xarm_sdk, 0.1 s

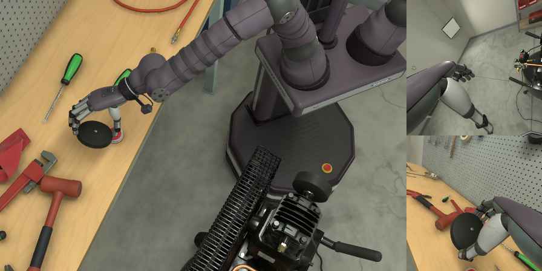R 91 -859 146, 17 -41 -89, -27 -89 36, 93, tips 16 -9 140, 21 99 141, 4 98 140, -13 92 136, -27 96 121. L 480 -95 471, 0 0 -100, -100 0 0, 114, tips 15 24 137, 21 -109 141, 4 -109 141, -13 -110 136, -28 -111 118. Camera 787 -885 1345, -42 22 -88, 41 91 3
right.set_servo_cartesian([91.3, -858.9, 145.8, 158.0, -15.6, -10.8])
right.set_gripper_position(689)
right.move_thumb(15.6, -9.1, 140.1)
right.move_index(20.8, 98.6, 140.5)
right.move_middle(3.5, 98.2, 140.4)
right.move_ring(-12.8, 92.4, 135.9)
right.move_little(-27.2, 95.9, 120.9)
left.set_servo_cartesian([480.3, -95.0, 470.7, 179.9, 0.2, -90.0])
left.set_gripper_position(850)
left.move_thumb(15.0, 24.4, 137.4)
left.move_index(21.1, -109.2, 140.6)
left.move_middle(4.0, -109.3, 140.5)
left.move_ring(-12.6, -110.0, 135.9)
left.move_little(-28.1, -111.1, 118.1)

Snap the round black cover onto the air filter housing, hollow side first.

right.set_servo_cartesian([108.4, -842.2, 158.4, 153.8, -19.3, -11.6])
right.set_gripper_position(579)
right.move_thumb(16.1, 24.9, 140.1)
right.move_index(20.0, 77.7, 140.5)
right.move_middle(3.9, 86.5, 140.1)
right.move_ring(-12.4, 88.4, 135.8)
right.move_little(-27.2, 96.7, 120.9)
left.set_servo_cartesian([480.2, -95.0, 470.6, 180.0, 0.1, -90.0])
